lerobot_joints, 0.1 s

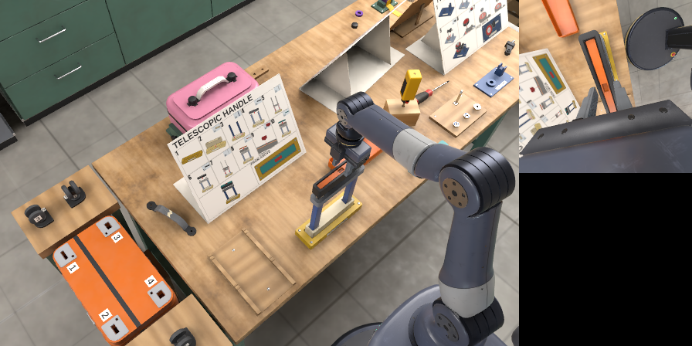R joints 9 28 80 0 72 79, 511 -75 1123, 0 0 -100, -100 -2 0, 32. Torso joints 587. Base. Camera 94 544 2189, 42 -35 -84, -64 -77 0
{"j1.pos": 9.5, "j2.pos": 28.2, "j3.pos": 79.5, "j4.pos": 0.0, "j5.pos": 72.3, "j6.pos": 79.4, "grip.pos": 29, "t1.pos": 587.4, "forward.pos": 0.0, "left.pos": 0.0, "turn_left.pos": 0.0}

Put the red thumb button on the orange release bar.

{"j1.pos": 11.0, "j2.pos": 27.8, "j3.pos": 77.7, "j4.pos": 0.0, "j5.pos": 74.4, "j6.pos": 77.8, "grip.pos": 29, "t1.pos": 587.4, "forward.pos": -0.1, "left.pos": 0.1, "turn_left.pos": 0.0}
